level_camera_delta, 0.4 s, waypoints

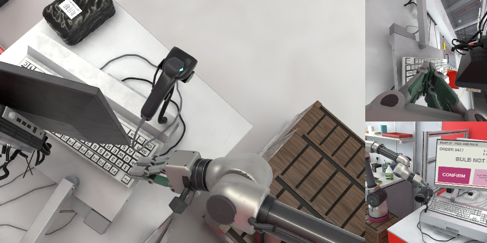R -87 773 77, -84 53 14, -32 -68 66, 0. Camera 898, 0 97 23, 100 0 0

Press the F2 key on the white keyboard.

R586466503500501499577
